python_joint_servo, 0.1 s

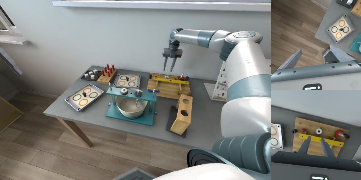R joints 105 53 -115 64 -75 83 -141, 686 -542 119, -1 1 -100, -50 -86 -1, 47. L joints 118 44 -105 72 -73 100 -152, 679 386 312, 0 0 -100, 0 -100 0, 128. Torso joints 639. Base. Head -22 44. Camera 132 -32 568, 66 -27 -70, -37 -93 0
right.servo_j([1.840, 0.920, -2.012, 1.122, -1.316, 1.442, -2.467])
right.gripper.move(0.047)
left.servo_j([2.058, 0.762, -1.830, 1.262, -1.266, 1.753, -2.657])
left.gripper.move(0.128)
torso.move(0.639)
base.move(0.000, 0.000, 0.000)
head.move(-0.384, 0.767)

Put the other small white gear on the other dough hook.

right.servo_j([1.752, 0.901, -2.005, 1.015, -1.320, 1.383, -2.544])
head.move(-0.381, 0.767)
